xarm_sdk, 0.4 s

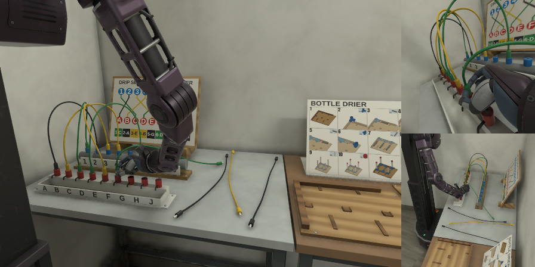R 324 12 71, -44 74 -51, 80 58 13, 2, tips 18 29 90, 16 48 91, 6 38 52, -9 36 47, -18 35 42. Base. Camera -335 -496 420, 92 30 -27, 31 -95 -1
arm.set_servo_cartesian([323.8, 12.0, 70.5, 165.3, -57.9, 138.2])
arm.set_gripper_position(22)
arm.move_thumb(17.7, 28.6, 89.6)
arm.move_index(16.0, 48.4, 91.4)
arm.move_middle(5.7, 38.2, 52.4)
arm.move_ring(-8.7, 36.5, 46.7)
arm.move_little(-18.5, 35.2, 42.4)
base.move(0.0, 0.0, 0.0)

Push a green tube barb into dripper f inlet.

arm.set_servo_cartesian([322.0, 10.0, 59.4, 166.2, -57.8, 137.4])
arm.set_gripper_position(5)
arm.move_thumb(17.3, 46.9, 78.0)
arm.move_index(20.0, 28.4, 76.4)
arm.move_middle(5.8, 38.2, 52.4)
arm.move_ring(-9.0, 35.9, 46.4)
arm.move_little(-17.9, 34.4, 43.1)
